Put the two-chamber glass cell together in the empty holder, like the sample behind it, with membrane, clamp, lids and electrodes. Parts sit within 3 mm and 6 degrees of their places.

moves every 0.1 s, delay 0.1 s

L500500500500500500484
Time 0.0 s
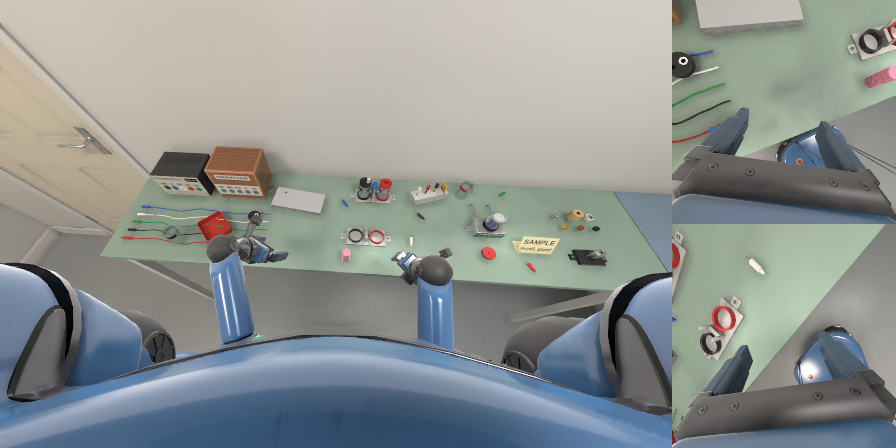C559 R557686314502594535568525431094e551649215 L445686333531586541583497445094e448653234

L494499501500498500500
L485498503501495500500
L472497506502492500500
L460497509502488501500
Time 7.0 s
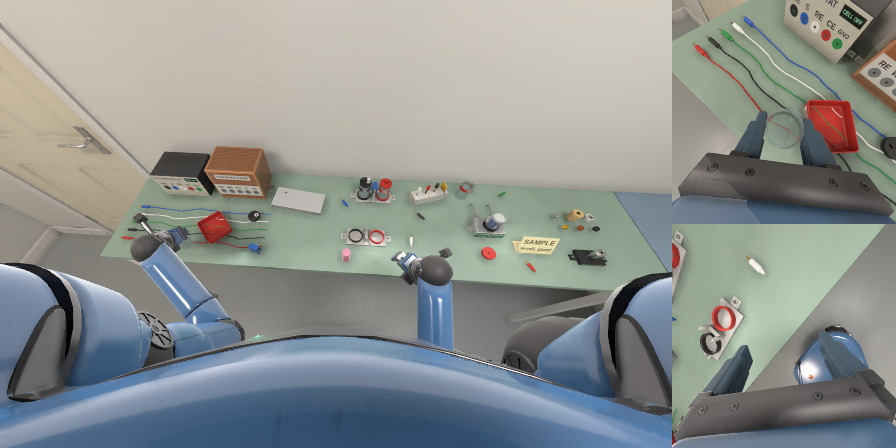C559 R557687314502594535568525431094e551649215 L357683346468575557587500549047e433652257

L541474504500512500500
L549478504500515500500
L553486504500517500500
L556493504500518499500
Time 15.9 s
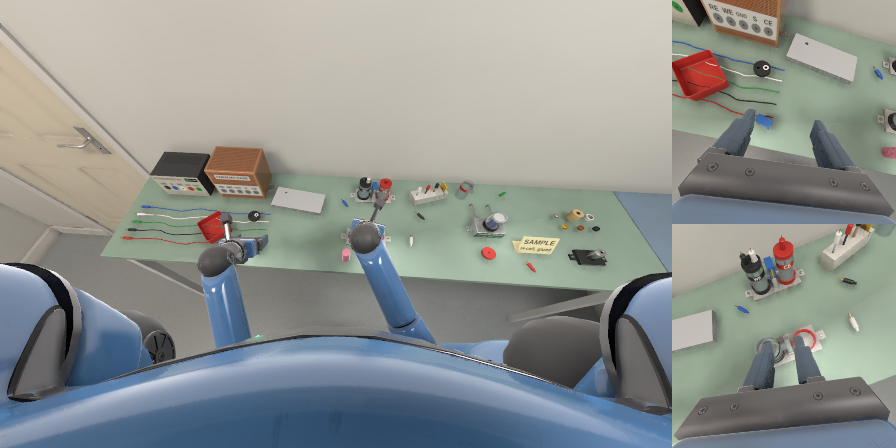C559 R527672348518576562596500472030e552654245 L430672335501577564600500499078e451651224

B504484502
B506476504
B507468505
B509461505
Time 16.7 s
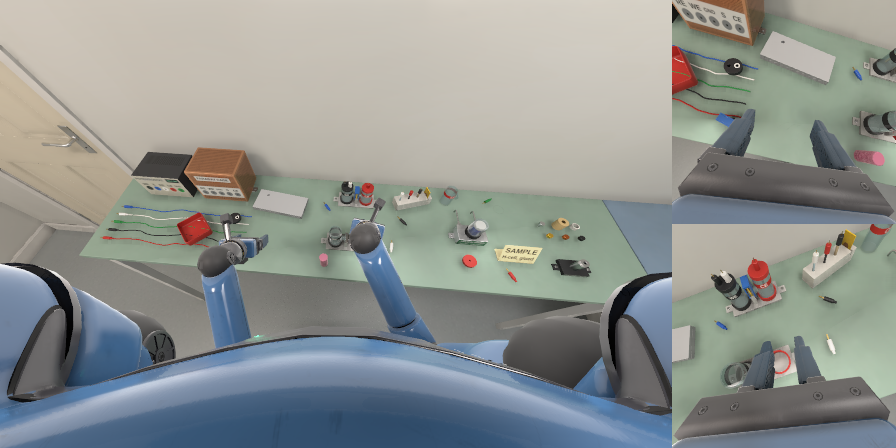C559 R527672349518576562596500472030e552654246 L431672336501577564600500499078e451651225

B515438509
B516436509
B516434509
B516433510
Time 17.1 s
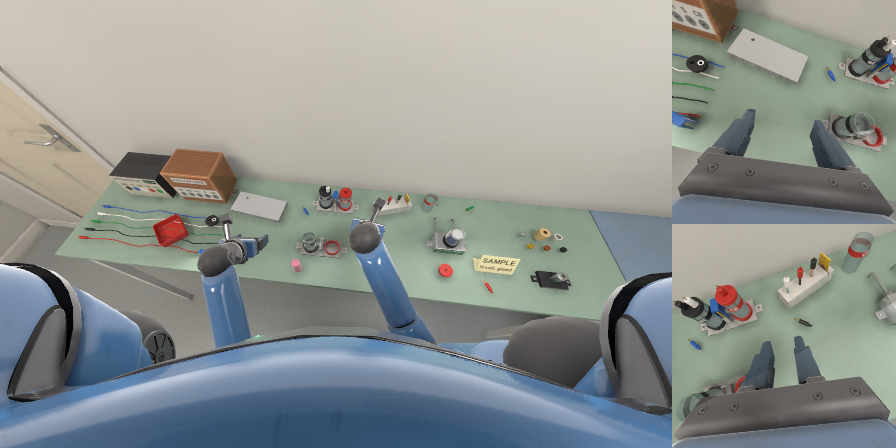C559 R527672349518576562596500472030e552654246 L431672335501577564600500499078e451651224

B516434510
B515436509
B514440508
B514443508
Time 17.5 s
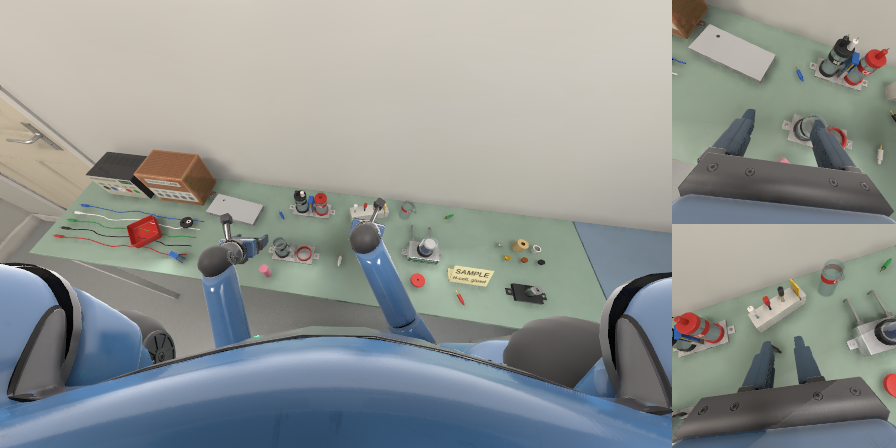C559 R527672348518576562596500472030e555654246 L430672335501577564600500499078e454651225

B513448508
B511453507
B509460506
B508467505
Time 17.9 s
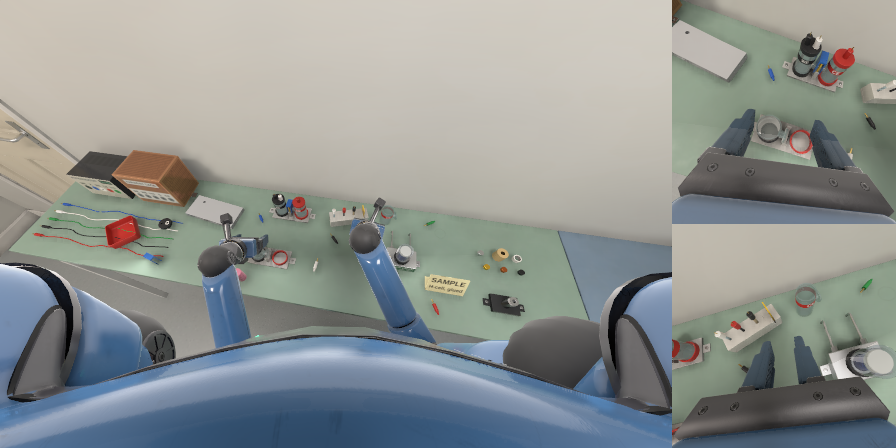C559 R527672348518577562596500472030e551654245 L430672335501577564600500499078e450651224

B506474503
B504481502
B502490502
hold
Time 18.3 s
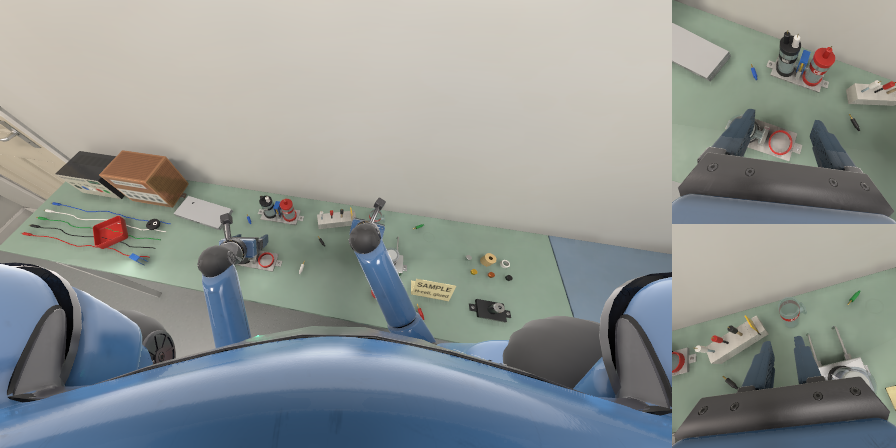C559 R527672348518577562596500472030e551654245 L430672335501577564600500499078e450651224

hold
hold
hold
hold
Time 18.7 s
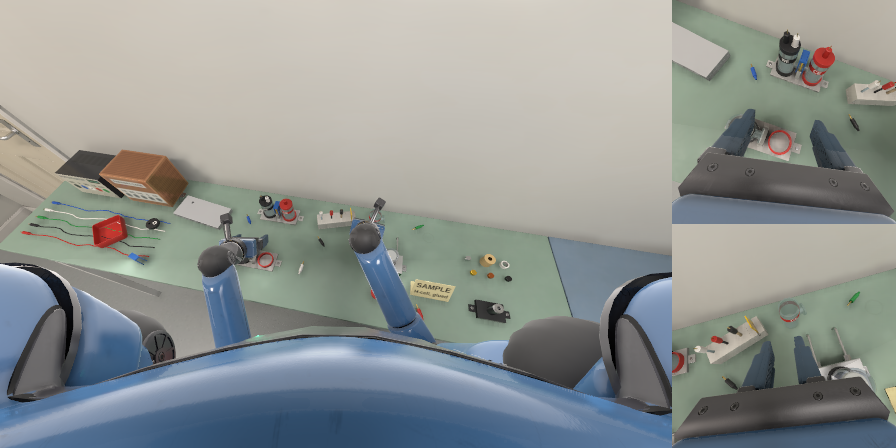C559 R527672349518576562596500472030e552654246 L431672335501577564600500499078e451651224

hold
R498501505500497500500 B500500500
R493502510500494500500
R489504516500491500500
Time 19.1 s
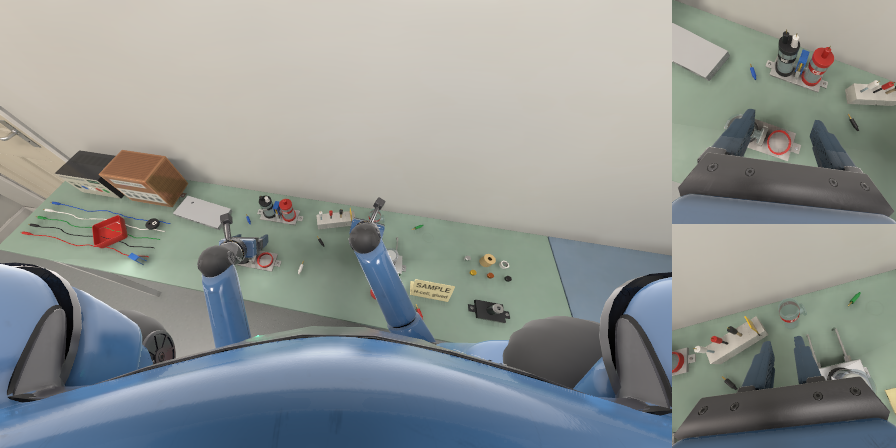C559 R526672349517577562596500474030e551654246 L430672335501577564600500499078e450651224

R486506522500488500500
R485506526500486500500
R484507527500484500500
R486506525500485501500
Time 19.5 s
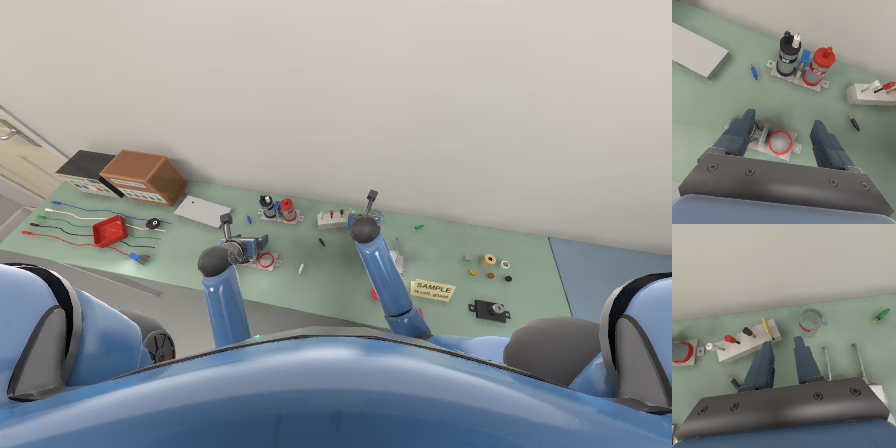C559 R521675359506577564600500491030e549653252 L431672335501577564600500499078e451651224

R488505521500488501500
R490504515500491500500
R493502509500494500500
R497500504
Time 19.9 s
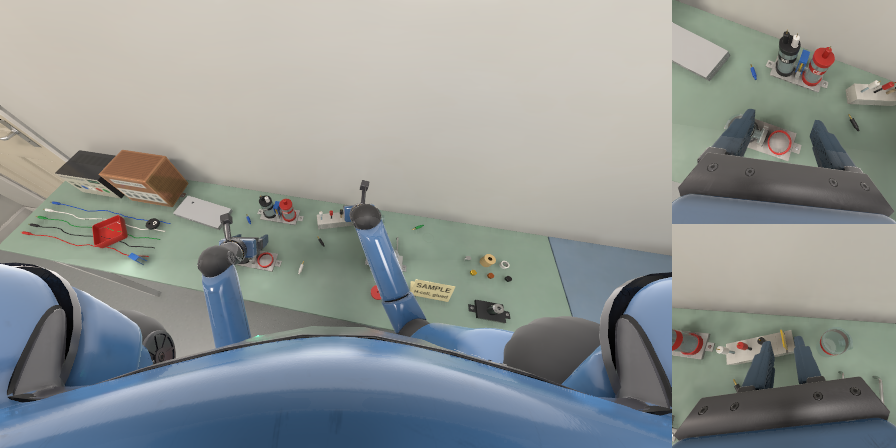C559 R515677368494577564600500510030e547652258 L430672335501577564600500499078e451651224

hold
hold
hold
hold
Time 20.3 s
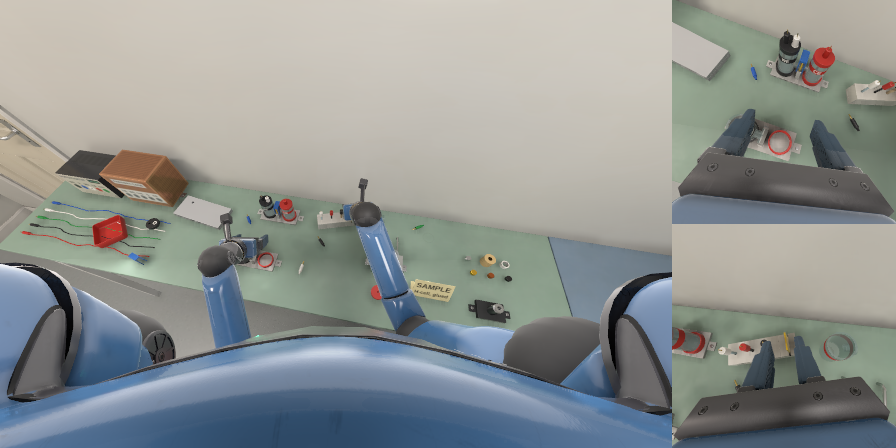C559 R515677369492577564599500512030e547652260 L430672335501577564600500499078e451651224

hold
hold
R499505504
R499510509
R499514513
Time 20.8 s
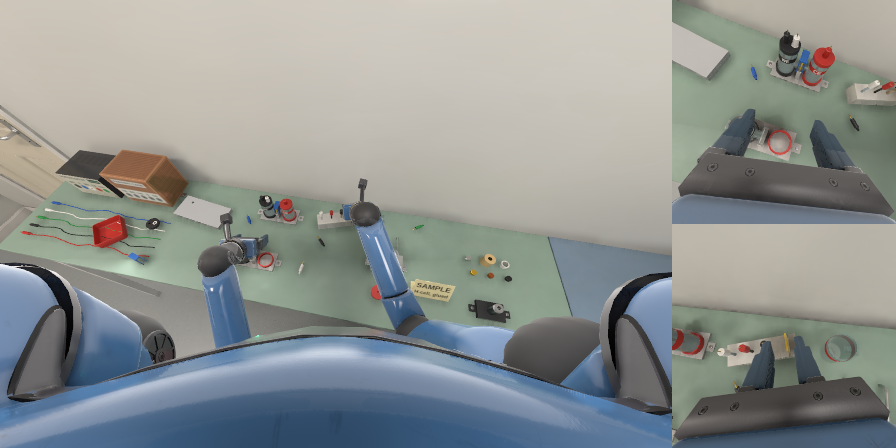C559 R514679371492577564599500512030e547652260 L430672335501577564600500499078e451651224

R498517516501499500500
R498520512
R499520506
R500515502
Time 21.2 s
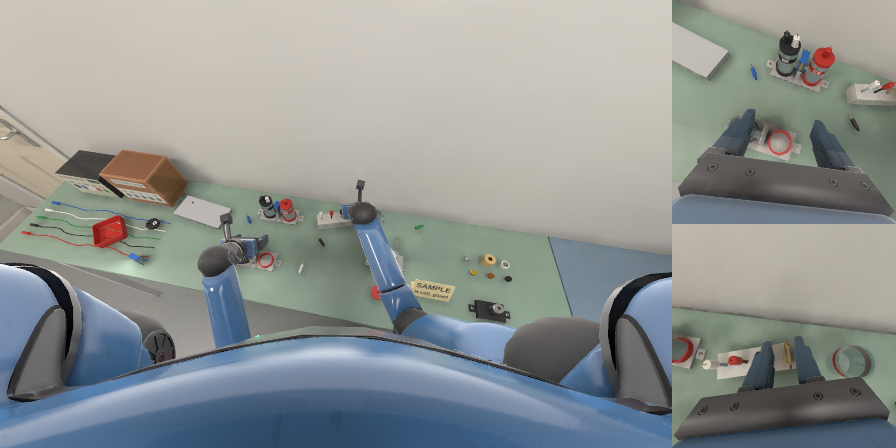C559 R514687376491576564599500513030e546651263 L430672335501577564600500499078e451651224

R501510500
R501506500
R500502500
hold
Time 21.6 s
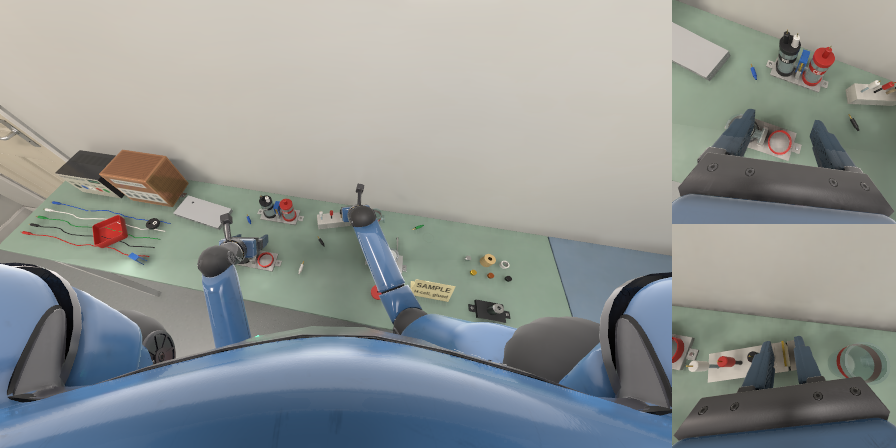C559 R514691377491576564599500513030e546651264 L430672335501577564600500499078e451651224

R500499500500500499470
hold
hold
hold
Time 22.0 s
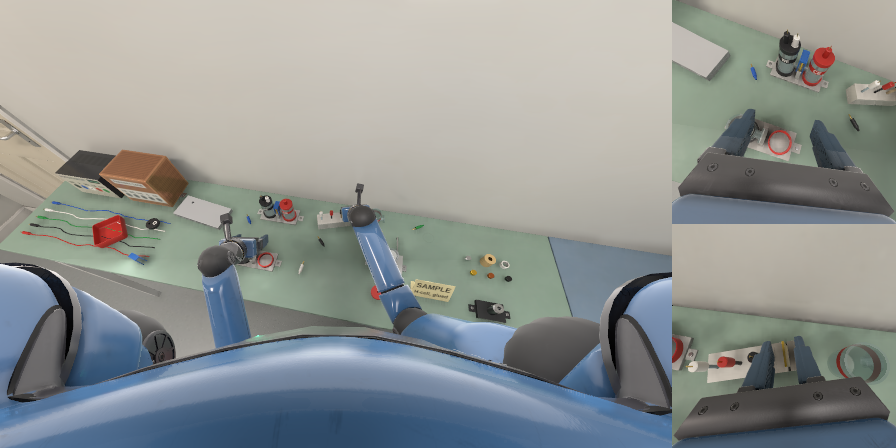C559 R514691377492576564599499513030e545651264 L430672335501577564600500499078e451651224

hold
hold
hold
hold
R500491500
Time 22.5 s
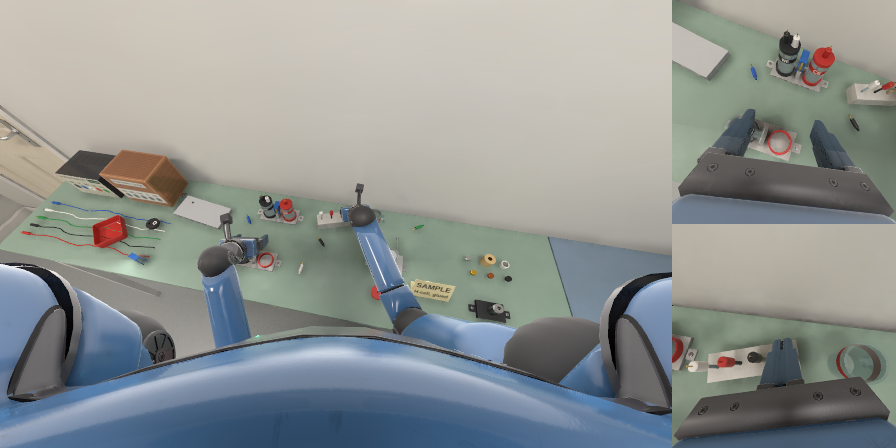C559 R514691377492576564599499513002e545651264 L430672335501577564600500499078e451651224

R500482499
R501475497
R502471493500501500500
R507471483500503500500
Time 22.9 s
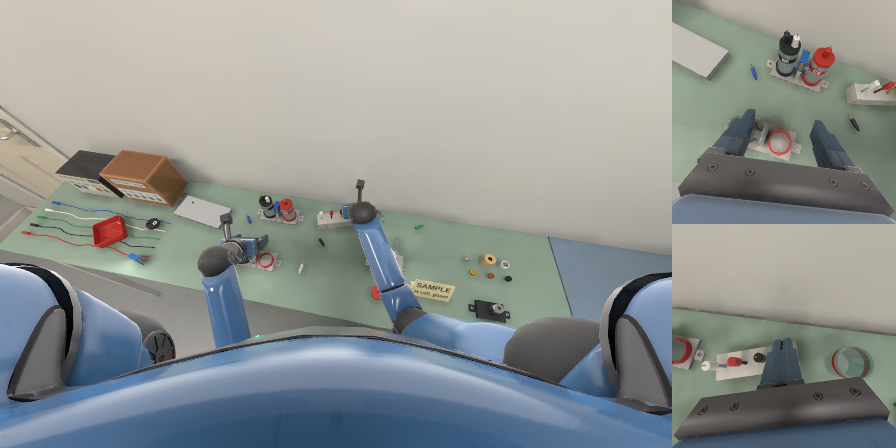C559 R514684376492576564599499513002e545651264 L430672335501577564600500499078e451651224

R512473473500504500500
R516475465500505500500
R517476460500506500500
R516479462500506500500
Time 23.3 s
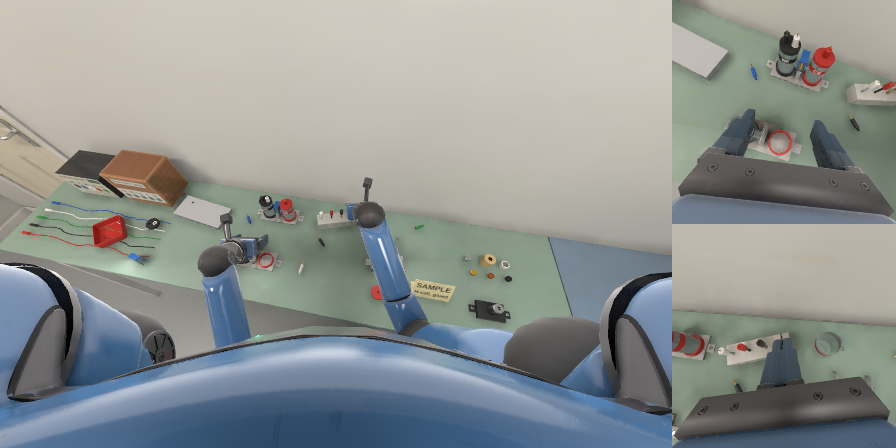C559 R519672365496576565600500507002e548653256 L431672335501577564600500499078e451651224

R515482467499505500500
R511486476499504500500
R507491485500503500500
R503497493
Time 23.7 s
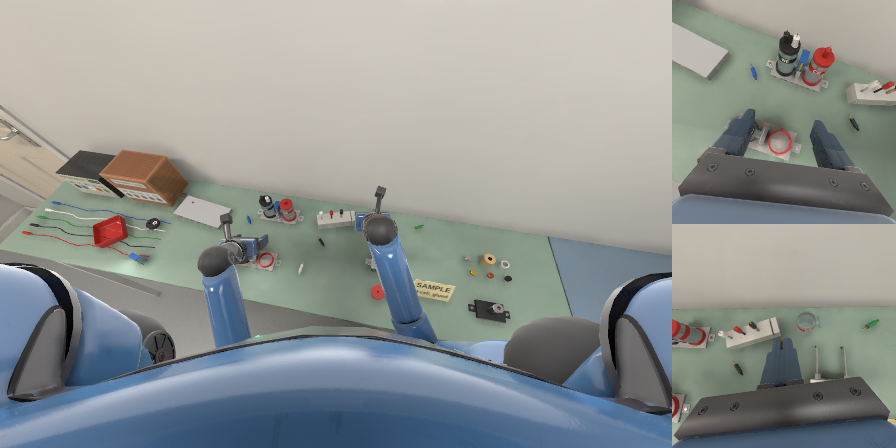C559 R525663351500576565600500500002e552654246 L430672336501577564600500499078e451651225

hold
R500500500
hold
hold
B500495496
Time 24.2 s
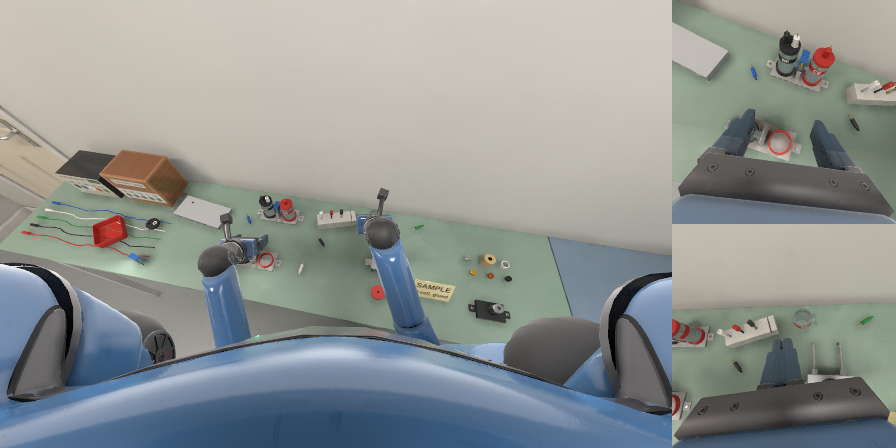C559 R526663349501576565600500498002e552654245 L430672335501577564600500499078e451651224

B500486490
B500476483
B500467476
B499459470
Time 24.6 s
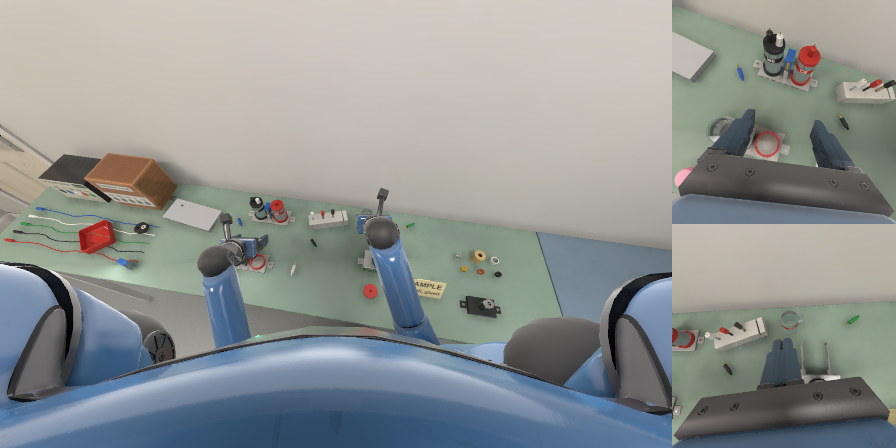C559 R527662349502576565600499498002e555654245 L432673335502577564600499499078e454651224

B499452466
B499448463
B499446461
B498446460
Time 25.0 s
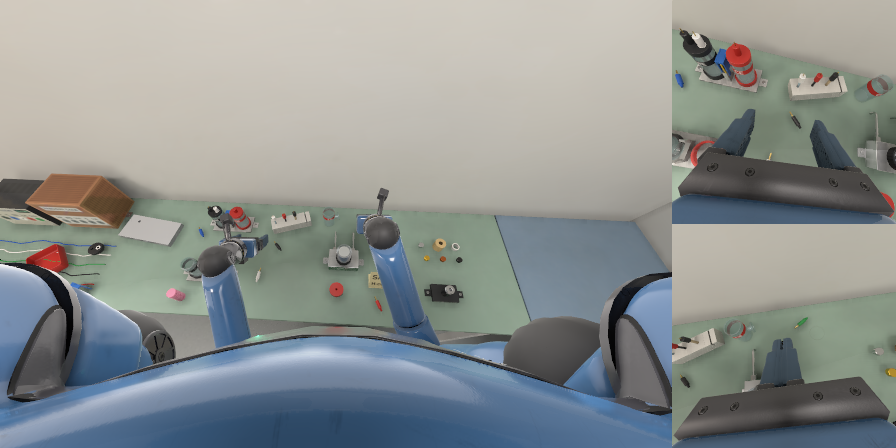C559 R526663349501576565600500498002e549654245 L430672335501577564600500499078e448651223

B498448461
B499450463
B499454466
B499460470
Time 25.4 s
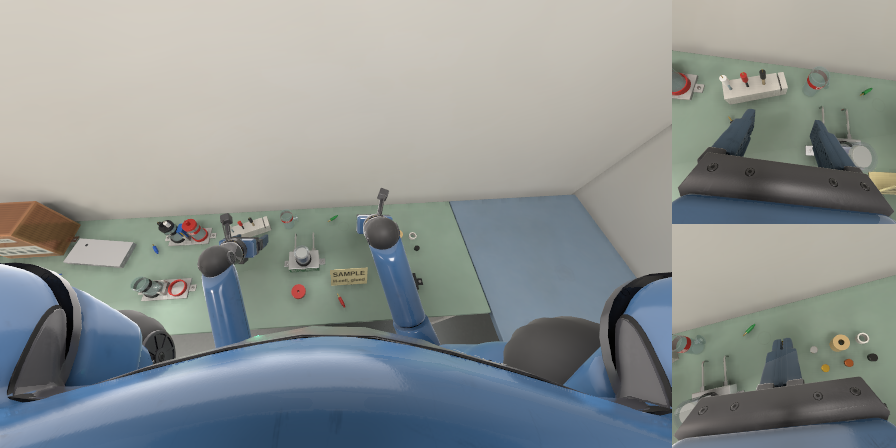C559 R525663349501576565600500498002e549654245 L430672335501577564600500499078e448651224

B499468475
B500476482
B500486489
B501493495
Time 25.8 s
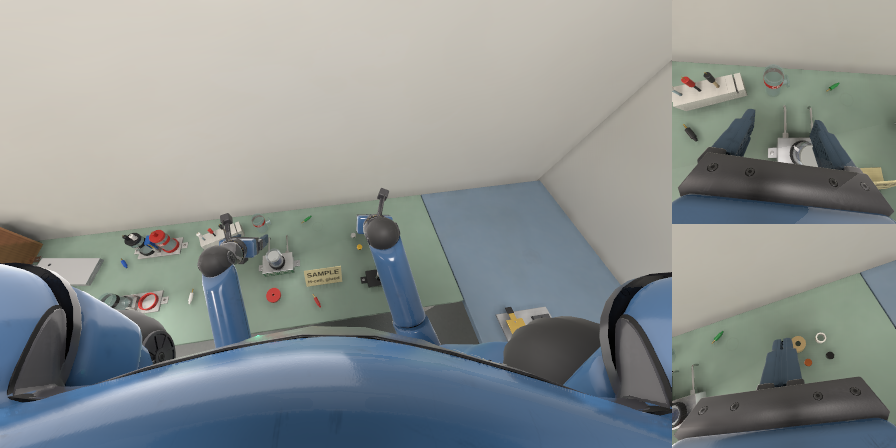C559 R525663349500576565600501499002e551654245 L430672335501577564600500499078e449651224

B504490492
B509476481
B513462470
B515455466
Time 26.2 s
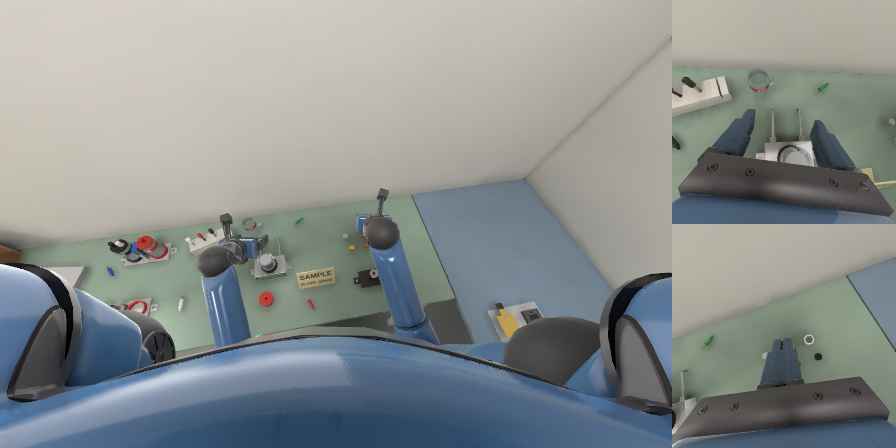C559 R528662349502576565600499498002e555654246 L433673336502576565600499498078e454651224

B515457468
B511467475
B505483487
hold
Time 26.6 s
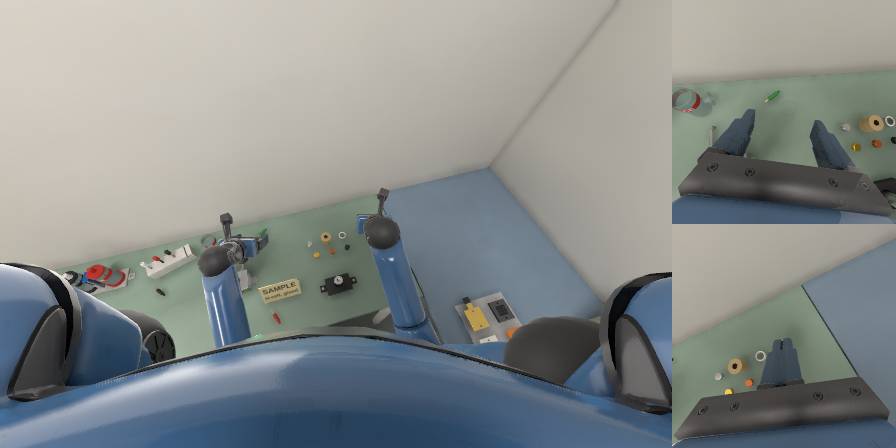C559 R524663348500577564600502499002e546653242 L428672335500577564600501499078e444651222

hold
B500502500
B501498498
B502495496
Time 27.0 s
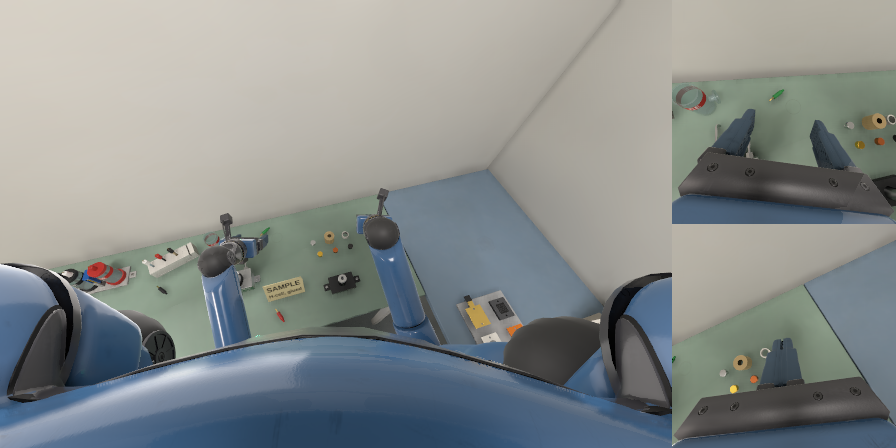C559 R527662349502576565600499498002e556654246 L432673336502576565600499499078e455651226

B503493495
B503493496
B502493496
B502494495
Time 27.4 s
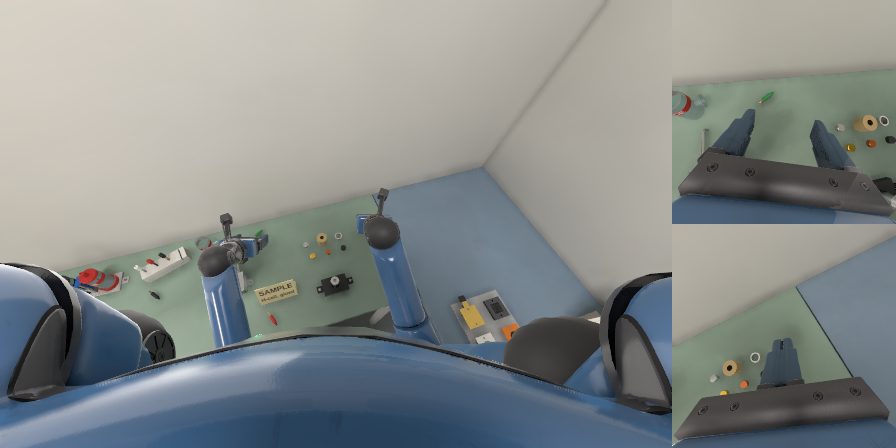C559 R525663348500576565600501498002e550654244 L430672335501577564600500499078e449651224

B502494494
B503493494
B503492494
B503491493
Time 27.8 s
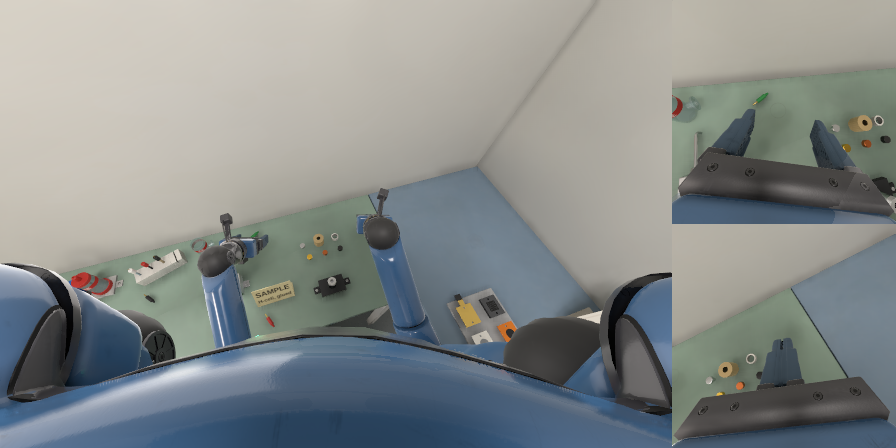C559 R526662349501576565600500498002e553654245 L431672336501576564600500499078e451651224

B503490493
B504490493
B504491492
B503491492
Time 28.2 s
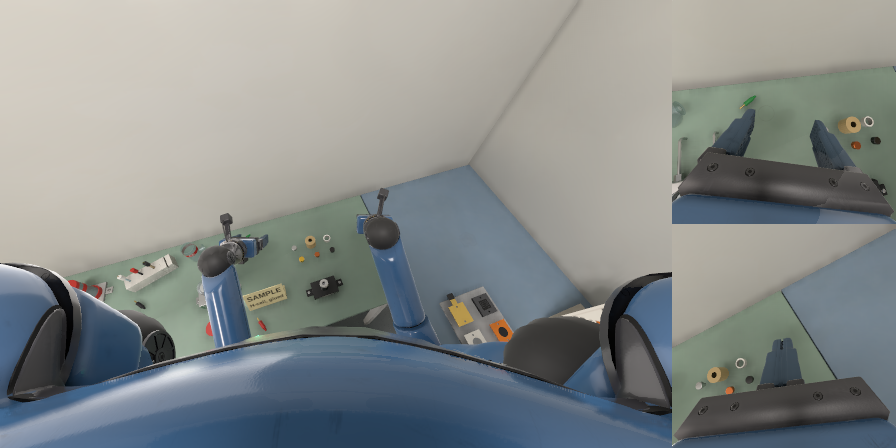C559 R526663349501576565600500498002e552654245 L430672335501577564600500499078e451651224

B503490492
B504490492
B504490492
B503490493
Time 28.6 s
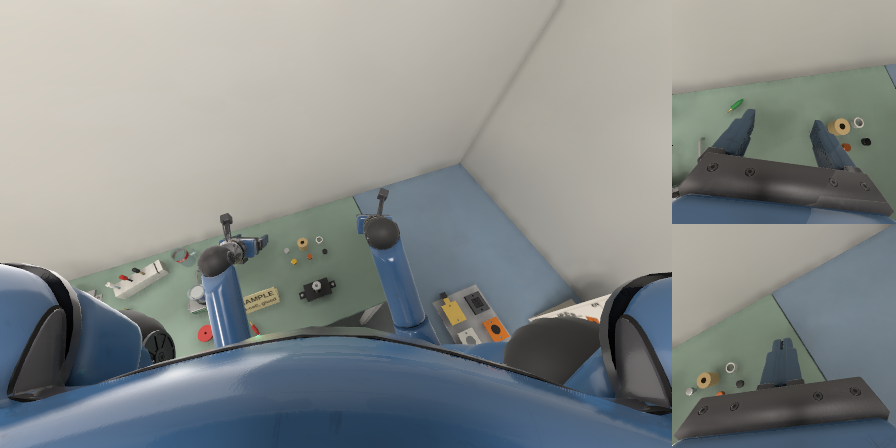C559 R526663349501576565600500498002e552654245 L430672335501577564600500499078e450651224

B503491493
B503491493
B503491493
B503492493
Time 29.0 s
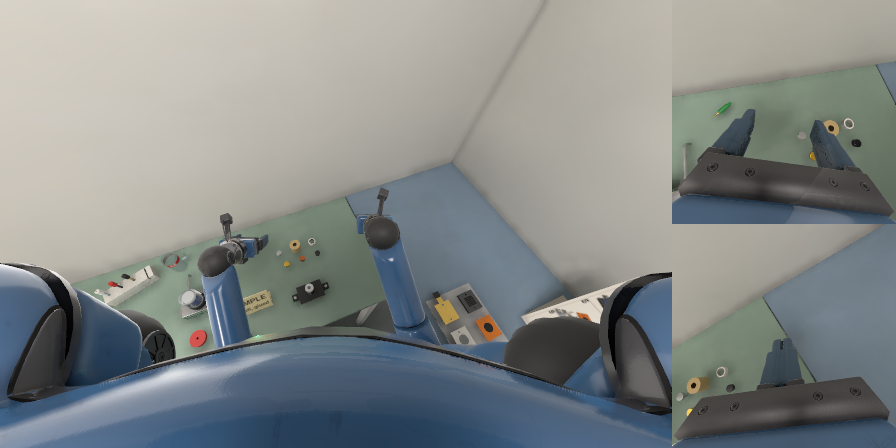C559 R526663349501576565600500498002e552654245 L430672335501577564600500499078e451651224

B503493494
B503493494
B503493495
B502494495
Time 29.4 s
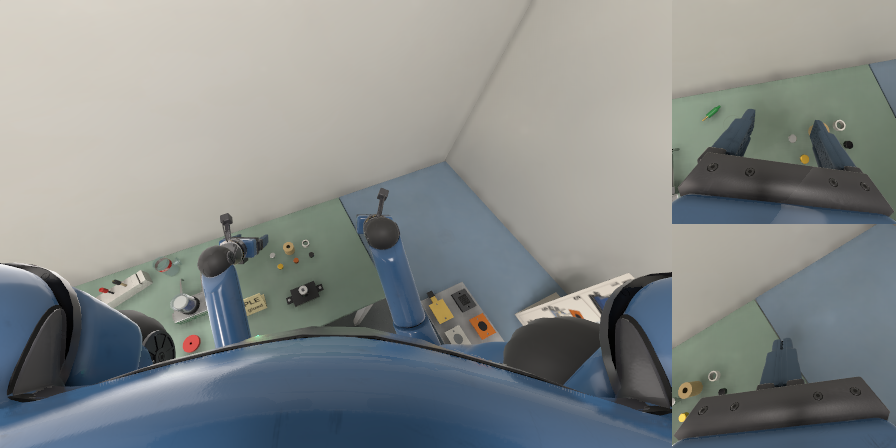C559 R526663349501576565600500498002e552654245 L430672335501577564600500499078e451651224

B502494496
B502495496
B501496497
B501497498
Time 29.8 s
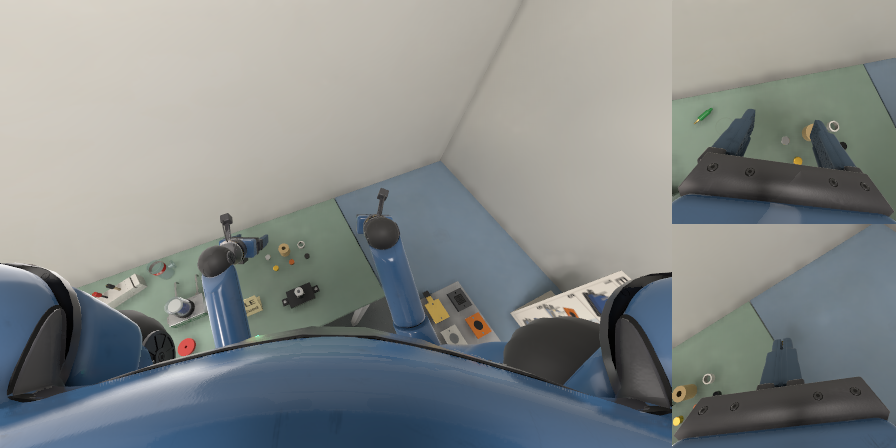C559 R526663349501576565600500498002e552654245 L430672335501577564600500499078e451651224

B501498499
hold
hold
hold
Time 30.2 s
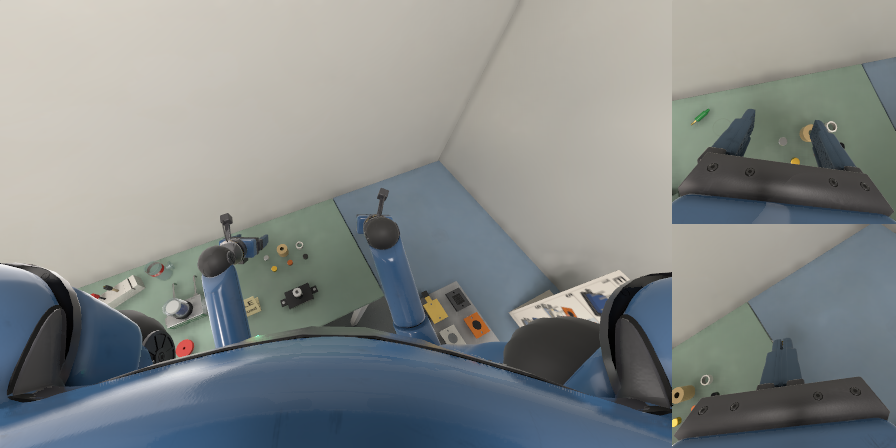C559 R526663349501576565600500498002e552654245 L430672335501577564600500499078e451651224

hold
hold
hold
hold
hold
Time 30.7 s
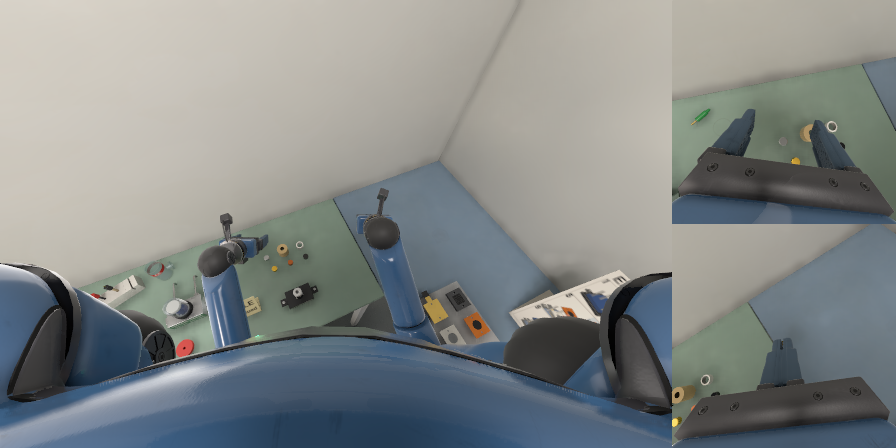C559 R526662349501576565600500498002e552654245 L430672335501577564600500499078e451651224

hold
hold
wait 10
L498500500
L490501500500497500500
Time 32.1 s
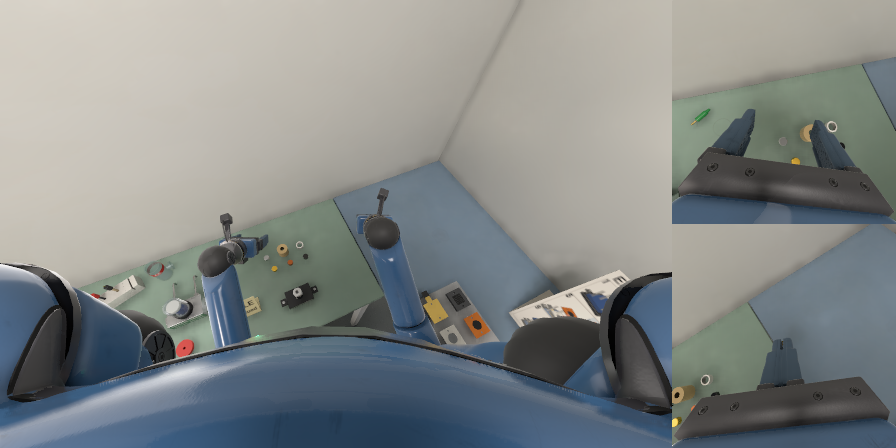C559 R526663349501576565600500498002e552654245 L430672335501577564600500499078e451651224

L480501500500494500500
L466502499500491500500
L455504499500488500500
L448505498500486500500
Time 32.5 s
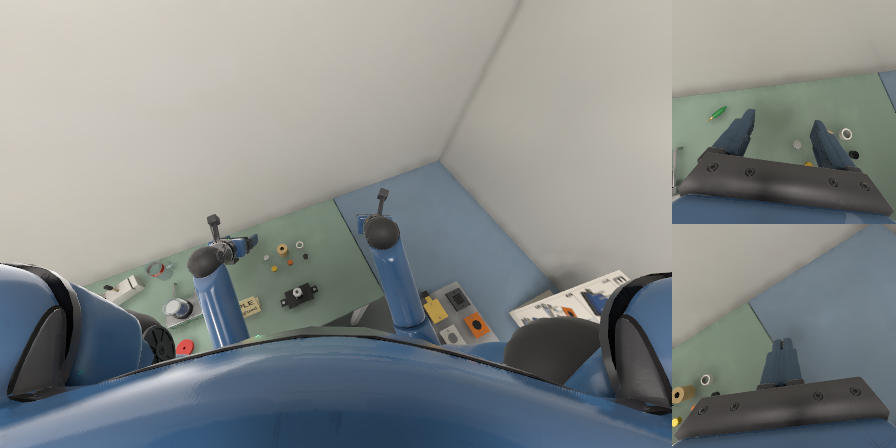C559 R526662349501576565600500498002e552654245 L419673335494577564600499509078e452651227

L445504496500485500500
L444504495500485501500
L444504493500485501500
L444504491500485500500
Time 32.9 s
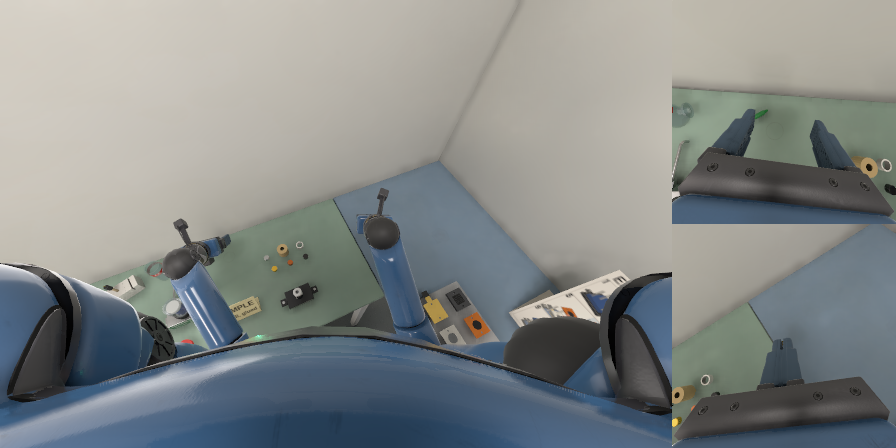C559 R526663349501576565600500498002e552654245 L394675333480576561595499531078e452653235

L445504489499485500500
L445504487499485501500
L445504486500485501500
L446504484500485501500
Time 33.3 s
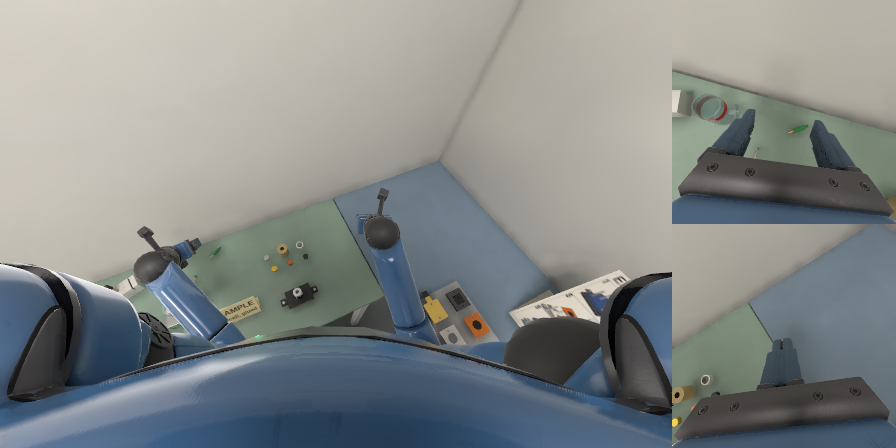C559 R526663349501576565600500498002e552654245 L370677328467577555586499552078e447654243

L448504483500486500500
L452504483500487500500
L458503484499488501500
L469502487499491501500
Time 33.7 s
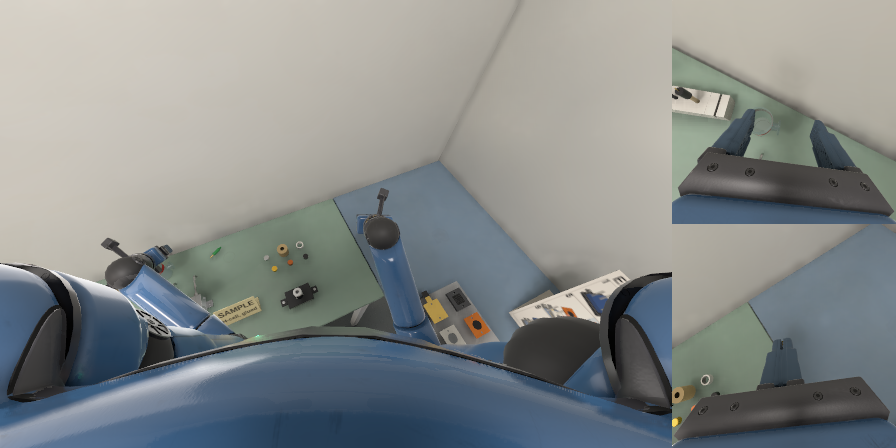C559 R526663349501576565600500498002e552654245 L348679321457577548573499568078e439653250

L480501492500495500500
L490500496500497500500
hold
hold
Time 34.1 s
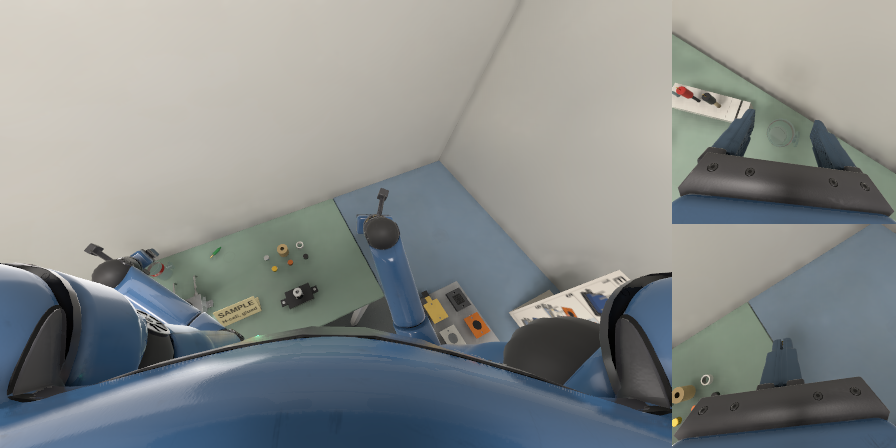C559 R526663349501576565600500498002e552654245 L340680318453577544568500573078e434653252

L501500500
hold
hold
hold
L500508500
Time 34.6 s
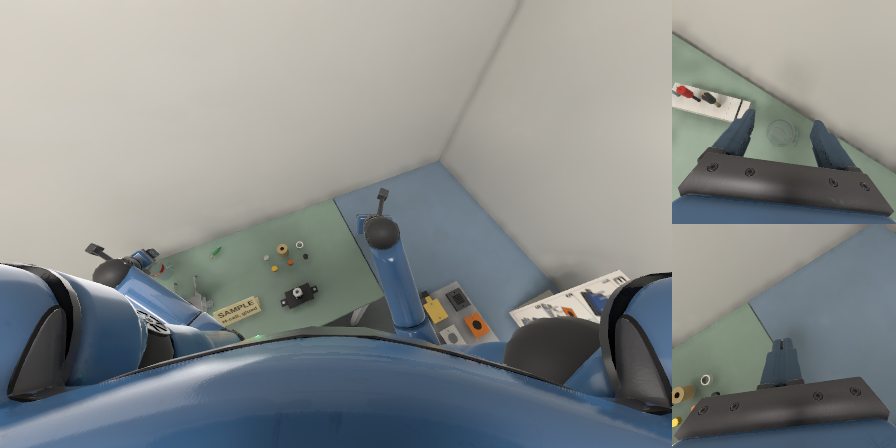C559 R526663349501576565600500498002e552654245 L340680318453577544568500573078e434653252

L501517500501500501500
L501522500
L501524500
L500521500500500501500
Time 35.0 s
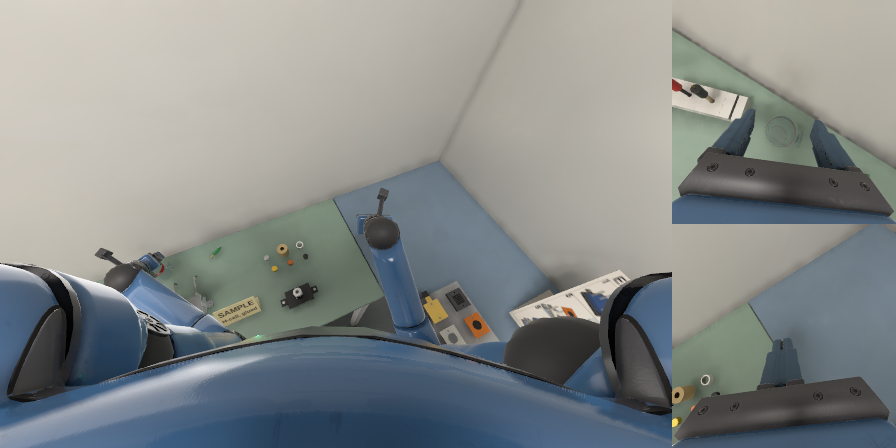C559 R526663349501576565600500498002e552654245 L340687318452576544568500573078e436653251

L500516500
L500508500
hold
hold
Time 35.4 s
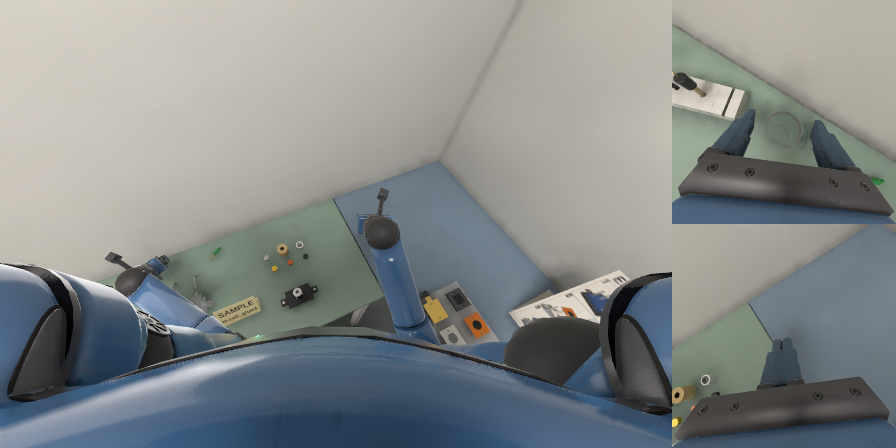C559 R526663349501576565600500498002e552654245 L340693318452576544568500573078e437653250

L500500499500500500460
L500500500500500500460
L500500500500500500460
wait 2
L500499500500500500460
L500499500500500500460
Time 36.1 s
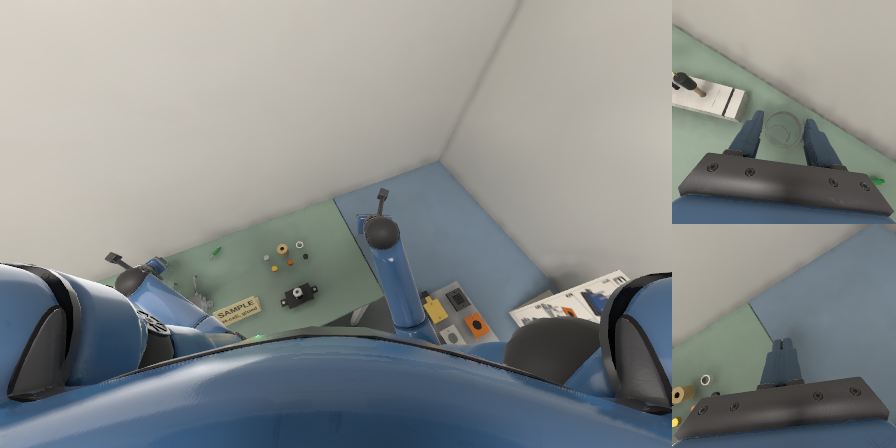C559 R526663349501576565600500498002e552654245 L340694318452576544568500573049e437653250

L500499500500500500490
L500499500500500500490
L500499500500500500490
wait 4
L501491499
L501481500
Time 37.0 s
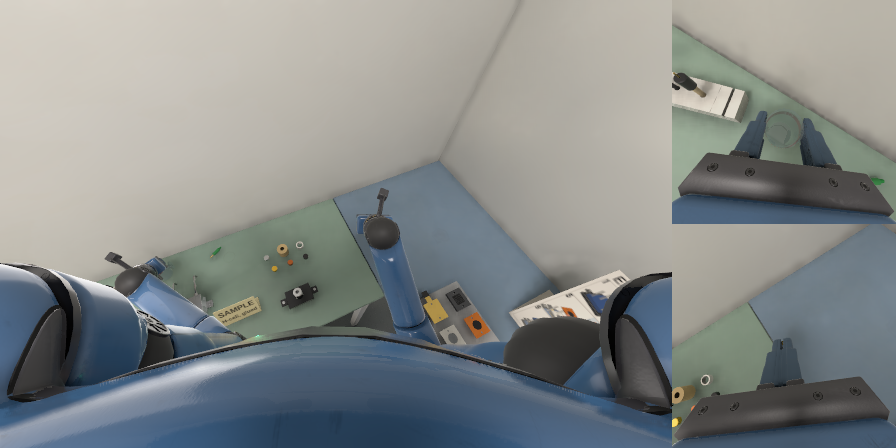C559 R526663349501576565600500498002e552654245 L340693318452576544568500573047e437653251

L503475500500501500500
L507471501500503500500
L518473503500507500500
L530478506501511500500
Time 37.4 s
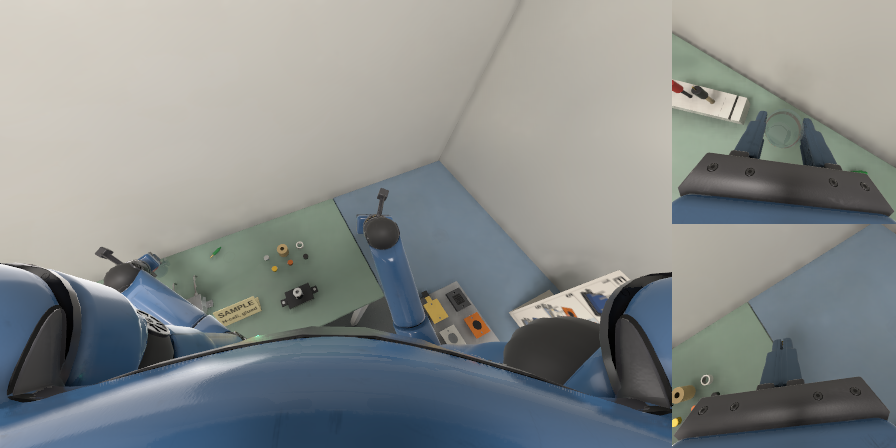C559 R526663349501576565600500498002e552654245 L342683318453576545570500572047e437653251

L540482508501515500500
L546484508500517500500
L549486509500518500500
L549486509500518500500
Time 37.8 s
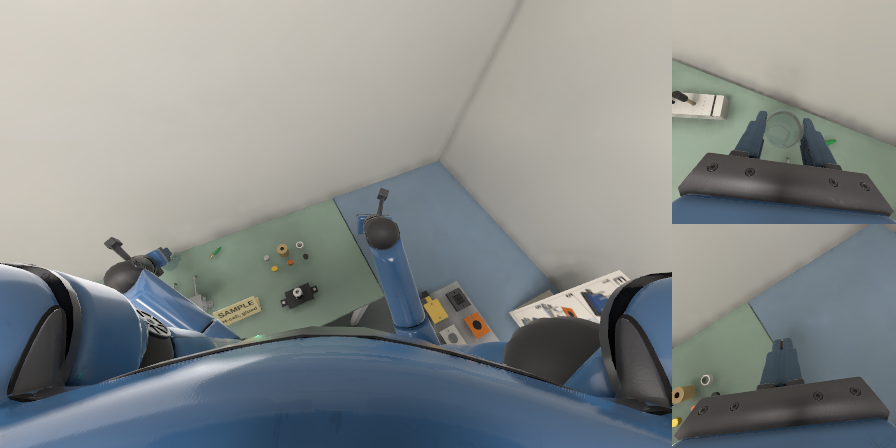C559 R526663349501576565600500498002e552654245 L358674321463575554583500556047e443654246

L549486509500518499500
L549486508500518499500
L549486508500518500500
L549486508500518500500
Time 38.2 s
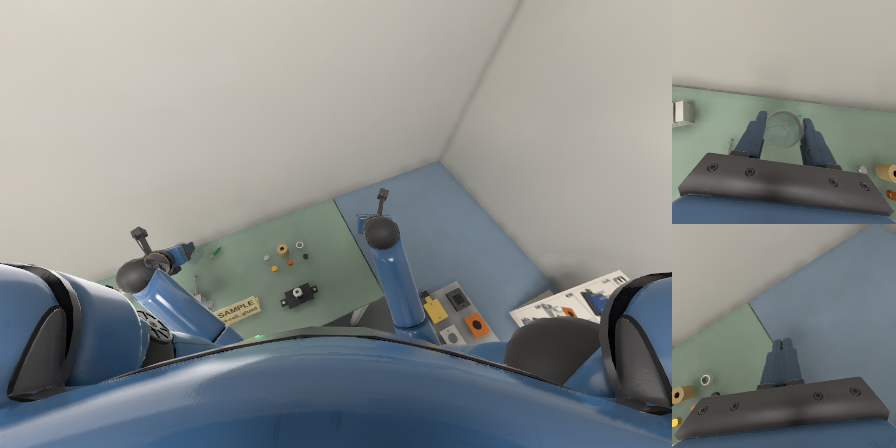C559 R526663349501576565600500498002e552654245 L380668325479576562595500531047e450654241

L549486508500518499500
L549485508500519499500
L549485508500519499500
L549486507501518499500
